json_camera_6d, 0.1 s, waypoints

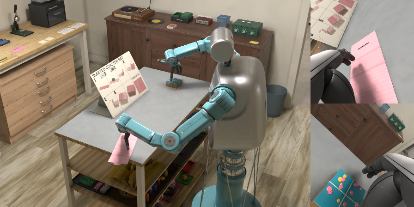R 140 -192 2739, 1 86 51, 49 -45 75, 96, tips 15 -12 123, 21 106 124, 4 106 125. L -158 208 2163, 1 86 50, 15 50 -85, 96, tips 15 36 106, 21 -130 107, 4 -131 108. Base. Camera 1297, -1 -86 -51
{"right": {"position": [0.140, -0.192, 2.739], "rotation": [-0.870, -0.241, 0.430, 0.493, -0.445, 0.748], "gripper": 0.096, "thumb": [0.015, -0.012, 0.123], "index": [0.021, 0.106, 0.124], "middle": [0.004, 0.106, 0.125]}, "left": {"position": [-0.158, 0.208, 2.163], "rotation": [0.988, -0.083, 0.130, 0.154, 0.497, -0.854], "gripper": 0.096, "thumb": [0.015, 0.036, 0.106], "index": [0.021, -0.130, 0.107], "middle": [0.004, -0.131, 0.108]}, "base": [0.000, 0.000, 0.000]}

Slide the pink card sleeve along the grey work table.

{"right": {"position": [0.140, -0.192, 2.738], "rotation": [-0.876, -0.237, 0.420, 0.482, -0.447, 0.753], "gripper": 0.096, "thumb": [0.015, -0.012, 0.123], "index": [0.021, 0.106, 0.124], "middle": [0.004, 0.106, 0.125]}, "left": {"position": [-0.157, 0.213, 2.165], "rotation": [0.988, -0.083, 0.133, 0.157, 0.498, -0.853], "gripper": 0.096, "thumb": [0.015, 0.036, 0.106], "index": [0.021, -0.130, 0.107], "middle": [0.004, -0.130, 0.108]}, "base": [0.000, 0.000, 0.000]}
